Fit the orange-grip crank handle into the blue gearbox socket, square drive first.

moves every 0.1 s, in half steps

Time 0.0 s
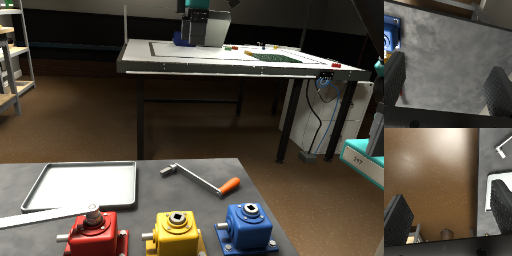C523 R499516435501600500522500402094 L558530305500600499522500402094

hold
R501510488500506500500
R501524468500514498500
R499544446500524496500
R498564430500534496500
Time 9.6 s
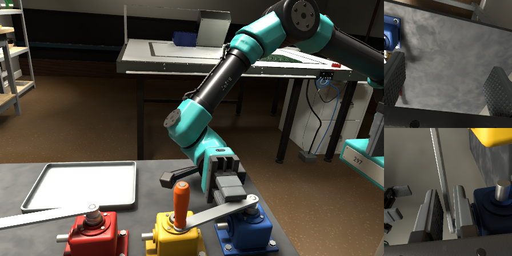C523 R521568339522500402500600500017 L558530305500600499522500402094

R484486567
R486474571500500500532
R486458565
R490452549502500500537
R493458534
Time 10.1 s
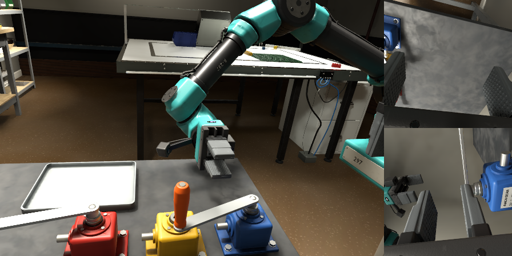C523 R517560356521500402500600500037 L558530305500600499522500402094

R497472516
R497486506
hold
R500500500
hold
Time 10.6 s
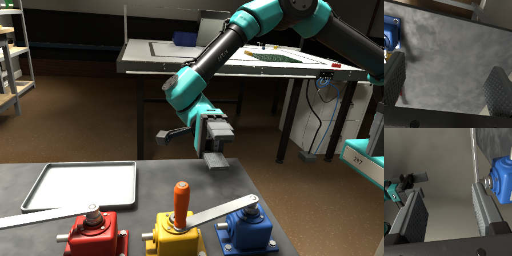C523 R516556358521501402500600500055 L558530305500600499522500402094

hold
hold
hold
hold
hold
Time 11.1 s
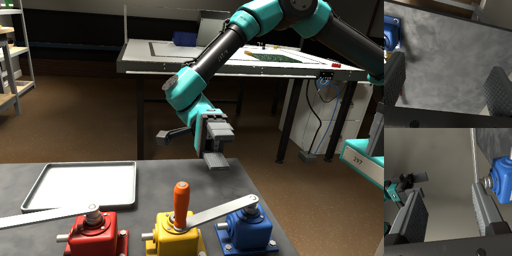C523 R516556358521500402500600500055 L558530305500600499522500402094

done
